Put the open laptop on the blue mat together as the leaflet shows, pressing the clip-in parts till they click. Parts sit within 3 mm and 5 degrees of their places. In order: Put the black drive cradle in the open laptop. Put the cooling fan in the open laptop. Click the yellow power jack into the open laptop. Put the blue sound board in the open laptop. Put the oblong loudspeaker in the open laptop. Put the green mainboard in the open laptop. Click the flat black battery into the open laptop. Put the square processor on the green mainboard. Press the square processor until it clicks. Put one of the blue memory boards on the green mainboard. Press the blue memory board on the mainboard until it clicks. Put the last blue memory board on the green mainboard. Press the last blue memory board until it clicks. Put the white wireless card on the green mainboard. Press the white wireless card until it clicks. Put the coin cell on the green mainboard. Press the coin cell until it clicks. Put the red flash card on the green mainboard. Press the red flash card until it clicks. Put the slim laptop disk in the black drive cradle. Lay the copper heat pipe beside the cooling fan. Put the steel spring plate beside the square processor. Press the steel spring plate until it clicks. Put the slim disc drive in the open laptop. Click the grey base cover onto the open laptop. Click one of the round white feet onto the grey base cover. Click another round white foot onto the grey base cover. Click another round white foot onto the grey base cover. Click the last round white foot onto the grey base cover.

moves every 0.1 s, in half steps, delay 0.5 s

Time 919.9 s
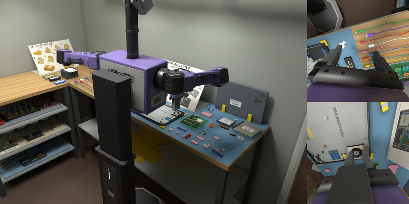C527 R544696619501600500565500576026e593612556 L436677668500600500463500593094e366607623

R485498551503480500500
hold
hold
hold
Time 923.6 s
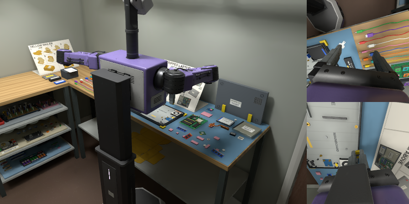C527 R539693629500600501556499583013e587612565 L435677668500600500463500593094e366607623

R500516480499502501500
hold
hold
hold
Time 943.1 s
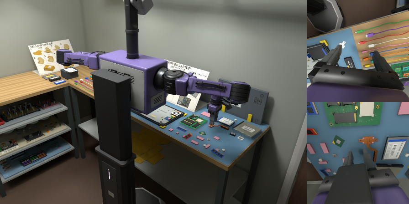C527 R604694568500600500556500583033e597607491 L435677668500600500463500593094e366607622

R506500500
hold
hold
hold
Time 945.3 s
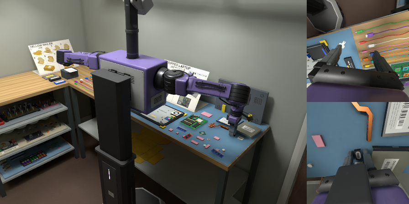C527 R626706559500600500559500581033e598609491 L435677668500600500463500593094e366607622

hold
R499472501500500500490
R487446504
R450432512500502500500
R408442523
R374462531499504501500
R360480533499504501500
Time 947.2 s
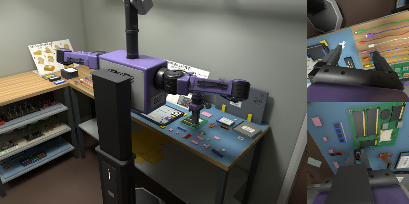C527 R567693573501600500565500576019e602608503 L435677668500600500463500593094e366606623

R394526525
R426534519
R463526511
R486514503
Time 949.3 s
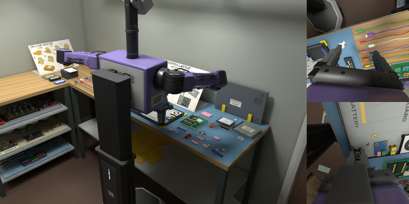C527 R519702586500600500569500572019e592617557 L435677668500600500463500593094e366607623

hold
R500500500500500500500
R500492500
R500484500e503494497
R501476501e504490496
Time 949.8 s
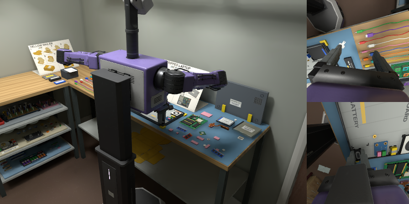C527 R519702586500600500569500572028e592617557 L435677668500600500463500593094e366607623

R500476500
R501482499
hold
hold
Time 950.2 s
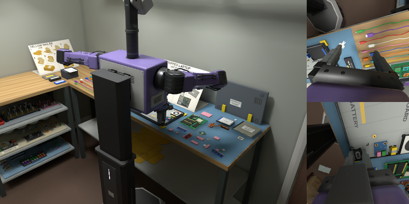C527 R519702586500600500570500572027e592616557 L435677668500600500463500593094e366607623

R500500500
hold
R503498500500500500540
R517490503500510500540
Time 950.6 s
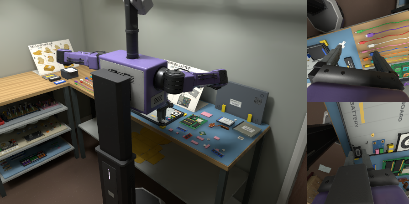C527 R519698586500600500570500572027e593615556 L435677668500600500463500593094e366607623

R535482508500522500538
R559482512500546500500e528478451
R578488514500566500500e532480435
R586494514500582500500e529488430
R585496515500586500500e525488434
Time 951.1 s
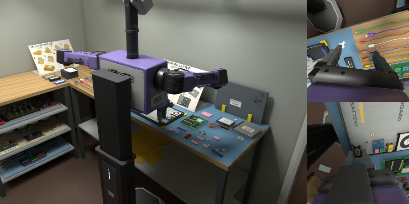C527 R520698586500600500570500572057e593614556 L435677668500600500463500593094e366607623

R580496514500588500500e518486444
R578496514499588499500e515486449
R576498515499588499500e513488454
R579498515500588500500e509490455
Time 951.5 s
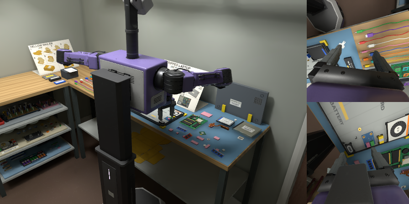C527 R528695587500600500584500554079e597611549 L435677668500600500463500593094e366607623

R582498515500586500500e509490455
R583496514501582499500e506490460
R573498512500568500500e505492468
R563498511500552500500e503496477
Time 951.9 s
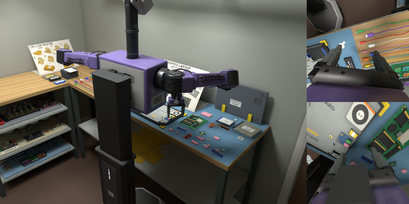C527 R545694590500600500600500495079e602608535 L435677668500600500463500593094e366607623

R540498506500530500500
hold
R503500500
hold
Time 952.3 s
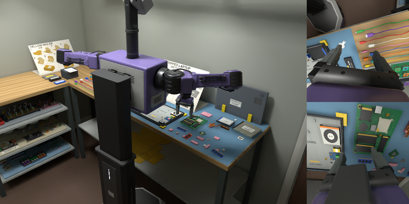C527 R557694593500600500587500450079e603607529 L435677668500600500463500593094e366607623

hold
hold
R500500500
hold
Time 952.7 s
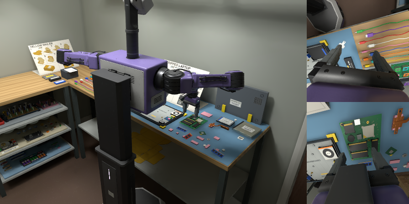C527 R566693594500600500572500431079e603606526 L435677668500600500463500593094e366607623

hold
R493514493
R486530486499500499500
R483546483
R487550487
R493546493
R496536496
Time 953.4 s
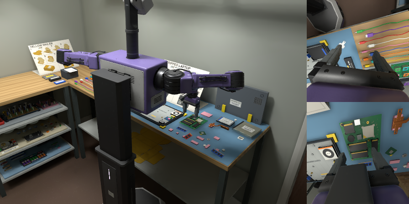C527 R566694594500600500573500431079e603606526 L435677668500600500463500593094e366607623

R499520499
hold
hold
hold
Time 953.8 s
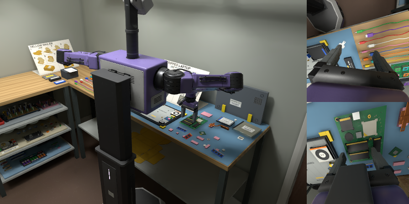C527 R563702591500600499573499431079e603610528 L435677668500600500463500593094e366607623

R500500500500500500486
hold
hold
hold
hold
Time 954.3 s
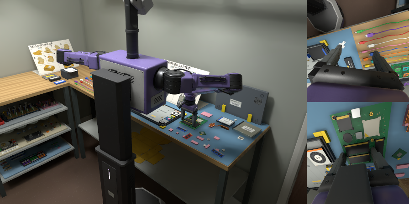C527 R563705591500600500573499431079e603611529 L435677668500600500463500593094e366607623

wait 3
R497472503500500500490e502492493
R489448508e500482500
R453438532e495476538
R416452554e482480590
R384472573e466494628
R374486580e451498639
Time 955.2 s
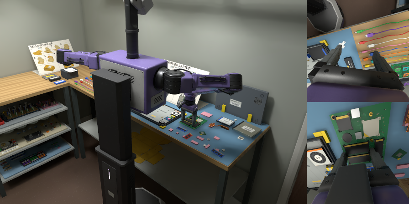C527 R563705591500600500573499431072e603611529 L435677668500600500463500593094e366607623

R370496582e436506638
R372500580501498501500e425514629
R373504579e416520618
R380512575e409526605
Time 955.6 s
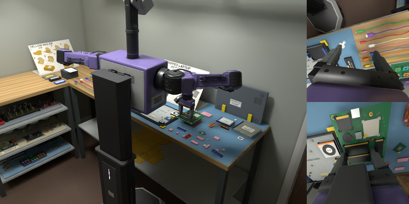C527 R556696596500600500573499431072e602608535 L436677667500600500463500593094e366607623

R403524561e423528578
R433530543e441530552
R466524522
R489512508
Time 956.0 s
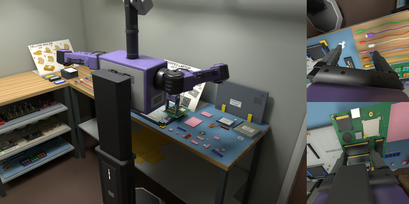C527 R534695610501600499573498431072e591608559 L435677668500600500463500593094e366607623

hold
hold
hold
hold
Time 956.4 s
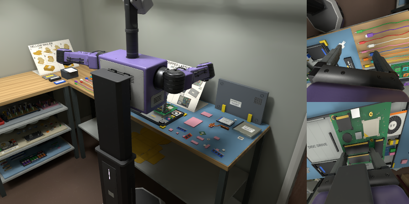C527 R514699622501600499573499432072e576613576 L435678668500600500463500593094e366607623

hold
hold
R503504500500500497500
R501508501
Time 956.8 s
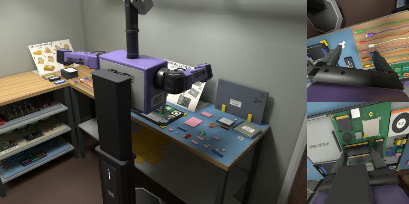C527 R514700623500600500573500432072e576614576 L436677668500600500463500593094e366607623

R500514500
R500514500
R500512500
R500508500
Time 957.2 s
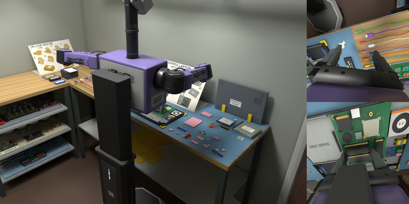C527 R514700623500600499573500432072e576614576 L435677668500600500463500593094e366607623

R500506500
hold
hold
R500502500500500500510
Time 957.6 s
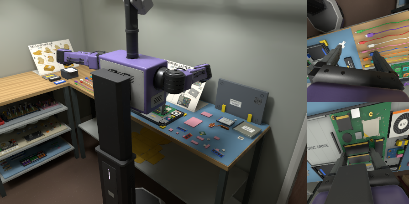C527 R514702623501600499573499432072e575615576 L435677668500600500463500593094e366607623

R500500500500500500505
hold
R501498499
R501490499
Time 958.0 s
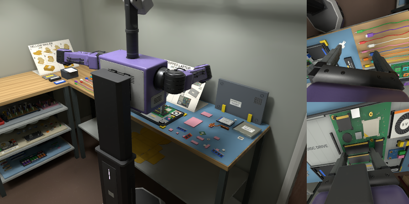C527 R514703623501600500573499432072e575615576 L435677668500600500463500593094e366607623

R500482500
R500474500e504488499
R499472499e506486497
R500480500e501494499
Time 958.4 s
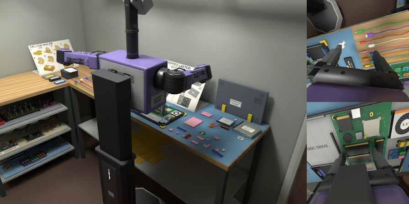C527 R514703623500600500573500432082e575615576 L435677668500600500463500593094e366607623

Le500502500
hold
hold
hold
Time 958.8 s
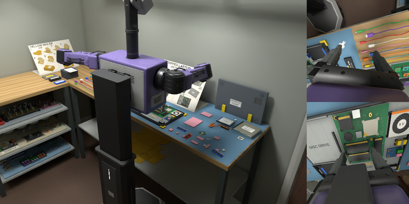C527 R514699623501600500573500432077e576613576 L435677668500600500463500593094e366607623

R516488485 L515504504500518500464
R537478467 L532512510500540500500
R570474440e564470440 L549518516500566500500
R597482419e583472411 L556520521500582500500
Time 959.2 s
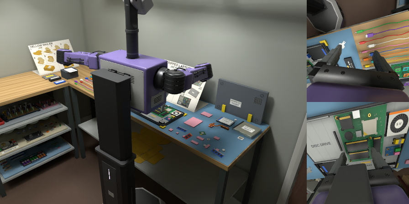C527 R514698623501600500573499432077e576613576 L435677668500600500463500593094e366607623

R616488404e591478387 L558518519500592500500
R620492397e587482368 L556518518500596500500
R622490396e576486351 L552516516501598499500
R619492396e560488344 L549518516501598499500
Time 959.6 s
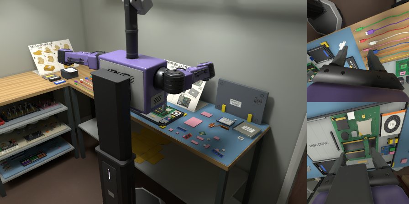C527 R519695618501600500573500432077e582610571 L440679669500600500482500598058e369608628

R620492397e545490331 L546516516501598499500
R620492397e525496325 L546516516501596499500
R622494396e507502315 L546516516500596500500
R622492396e486508316 L546516516500596500500
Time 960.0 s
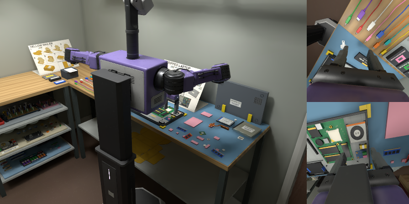C527 R537693603500600500573500432077e594607555 L449682672500600499532501595058e374609637

R620492397e466512321 L548516518501598499500
R614492403 L548518518501598499500
R596494418 L548518518501598499500
R573496437 L551518518500598500500
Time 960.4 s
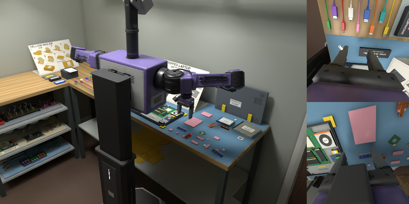C527 R559691585500600501573500432077e603605525 L457685675500600500580500559058e381608645

R544500462 L555520519500596500500
L558520522500592500500
L553518521501578499500
R501500499500500500500 L544514516501560499500
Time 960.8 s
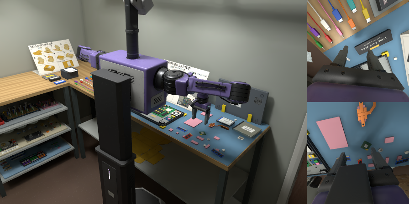C527 R581690566500600501573501432077e596608487 L467689679500600500600500496058e391609654

L525508509501534499500
hold
hold
hold
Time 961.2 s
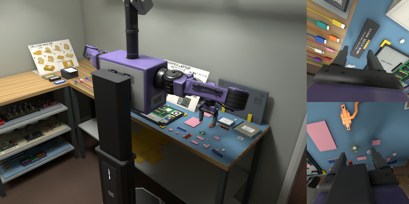C527 R587690561500600500573500432077e592609481 L477692682499600500582500443058e401610660

hold
hold
hold
L500500500
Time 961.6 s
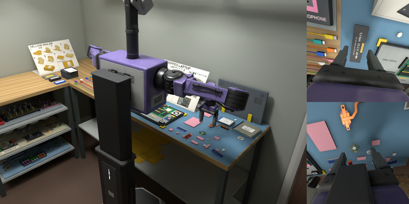C527 R587690561500600500573500432077e592609481 L480693683500600500572500431058e404610662

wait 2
L507516507
L513530513e521518507
L517546514499502501500
L514552512
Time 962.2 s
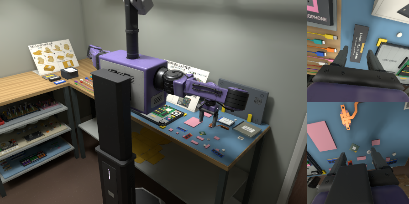C527 R587690561500600500573500432077e592609481 L480693684500600500573500431058e404610662

L507546507
L501536501
L499520499
hold
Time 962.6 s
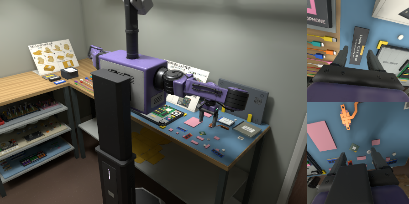C527 R587689561500600500573500432077e592609481 L482698685500600500572500431058e407613663

hold
hold
L501500501500500500477
hold
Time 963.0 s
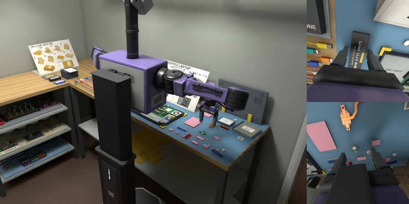C527 R587690561500600500573500432077e592609481 L483705686499600500572500431058e410615664

L500500500
hold
hold
hold
L500472497500498500500
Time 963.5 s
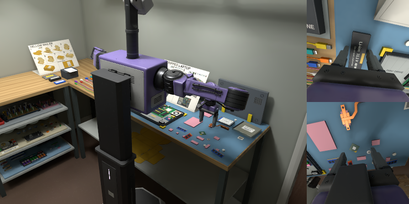C527 R587690561500600500573500432077e592609481 L483705686500600500572500431045e410615664

L503446489500494500500
L512432452500474500500
L520440408500454500500
L527460373500432500500e500490500
L530476359499418501500e510498504
L530492356499410501500
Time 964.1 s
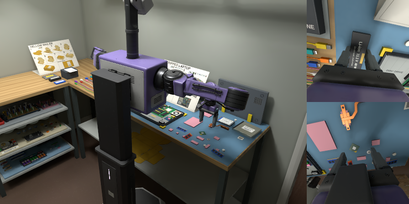C527 R587690561500600500573500432077e592609481 L483703686500600500572500431045e409613664

L529498360499408501500
L529500363499408501500
R500500500 L529498363497406500500e566504516
L532498360499408499500e580506517
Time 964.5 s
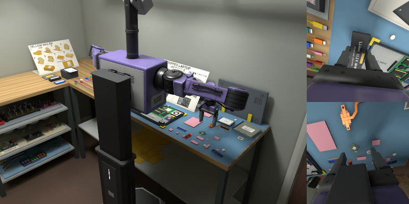C527 R587690561500600500573500432077e592609481 L486693670500600500590500455045e408611663

L530500356499410499500e595512514
L530506359499418499500e613516507
L529514366497430500500
L521526393497454500500
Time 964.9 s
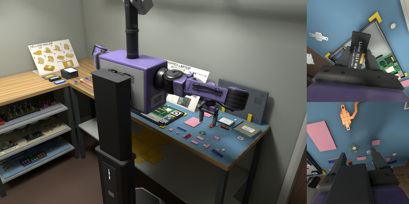C527 R587690561500600500573500432077e592609481 L491693648500600500600500503045e414611665

L514532425497476500500
L508526462
L502512484500496500500
hold
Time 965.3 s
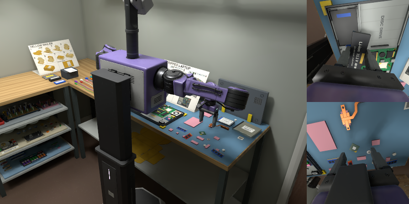C527 R587690561500600500573500432077e592609481 L497694620500600500580500560045e436613668

hold
hold
hold
hold
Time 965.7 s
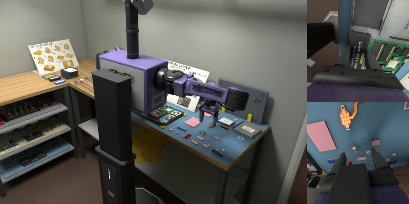C527 R587690561500600500573500432077e592609481 L500698608500600499570501571045e445616667

L501498501499500499500
hold
L500500500
hold
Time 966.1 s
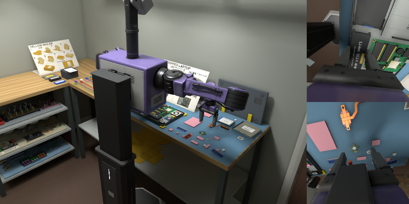C527 R587690561500600500573500432077e592609481 L500699607500600500569500572045e446616667

hold
L500504500
L501508499501500501500
L501512499
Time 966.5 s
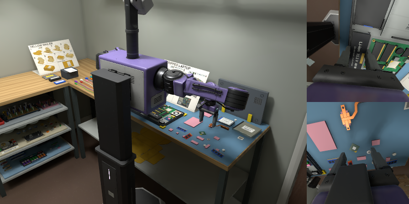C527 R587690561500600500573500432077e592609481 L500698608500600499569500572045e446616667

L501512499
L500512500
L500508500e496512499
hold
L500502500
